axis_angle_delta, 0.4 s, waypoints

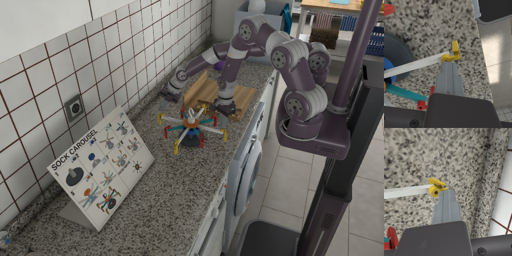R 702 -12 142, 47 14 -87, 84 23 49, 0. L 383 2 140, 0 0 -100, -86 50 0, 0. Base. Camera 82 1124 971, 30 -75 -59, -93 -38 0

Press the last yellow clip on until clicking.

right position: -0.2 0.4 -1.4; rotation: -0.29 -0.76 0.59 0.8
left position: 0.2 -0.2 -1.1; rotation: -0.06 0.14 -0.99 0.5
base: 0.0 0.0 0.0
